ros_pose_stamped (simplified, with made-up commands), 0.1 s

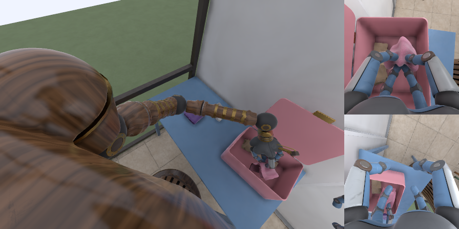R 398 -580 1069, 0 0 -100, -71 71 0, 90, tips 0 -55 179, 54 0 179, 0 54 179, -54 0 179. L 503 -300 972, -13 -53 -84, -82 -42 39, 16, tips 0 27 178, 29 3 178, 2 -9 178, -8 1 179. Base. Head 35 58. Camera 92 36 1686, 43 31 -85, 57 -82 0
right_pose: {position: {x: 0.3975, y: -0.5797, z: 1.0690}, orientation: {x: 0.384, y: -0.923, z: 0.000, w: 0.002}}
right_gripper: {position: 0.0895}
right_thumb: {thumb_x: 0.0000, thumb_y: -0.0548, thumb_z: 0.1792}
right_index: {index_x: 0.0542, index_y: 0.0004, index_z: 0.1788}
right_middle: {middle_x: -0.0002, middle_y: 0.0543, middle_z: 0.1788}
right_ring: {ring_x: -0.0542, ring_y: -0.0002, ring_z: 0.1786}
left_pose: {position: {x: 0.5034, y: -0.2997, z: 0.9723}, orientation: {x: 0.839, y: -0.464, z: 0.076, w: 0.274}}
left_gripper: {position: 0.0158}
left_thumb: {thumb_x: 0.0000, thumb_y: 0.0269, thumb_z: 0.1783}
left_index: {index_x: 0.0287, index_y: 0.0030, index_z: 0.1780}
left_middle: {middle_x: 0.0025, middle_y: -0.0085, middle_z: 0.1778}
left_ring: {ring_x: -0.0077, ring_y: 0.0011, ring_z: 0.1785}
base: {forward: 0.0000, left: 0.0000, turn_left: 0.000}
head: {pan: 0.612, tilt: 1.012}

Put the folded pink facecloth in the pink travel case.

right_pose: {position: {x: 0.3976, y: -0.5803, z: 1.0686}, orientation: {x: 0.384, y: -0.923, z: 0.000, w: 0.001}}
right_gripper: {position: 0.0894}
right_index: {index_x: 0.0546, index_y: 0.0004, index_z: 0.1789}
right_middle: {middle_x: -0.0002, middle_y: 0.0546, middle_z: 0.1789}
right_ring: {ring_x: -0.0546, ring_y: -0.0002, ring_z: 0.1787}
left_pose: {position: {x: 0.4995, y: -0.3183, z: 0.9599}, orientation: {x: 0.840, y: -0.466, z: 0.074, w: 0.269}}
left_gripper: {position: 0.0014}
left_thumb: {thumb_x: 0.0000, thumb_y: 0.0155, thumb_z: 0.1726}
left_index: {index_x: 0.0119, index_y: 0.0003, index_z: 0.1698}
left_middle: {middle_x: -0.0004, middle_y: 0.0076, middle_z: 0.1676}
left_ring: {ring_x: 0.0096, ring_y: -0.0001, ring_z: 0.1674}
head: {pan: 0.611, tilt: 1.012}
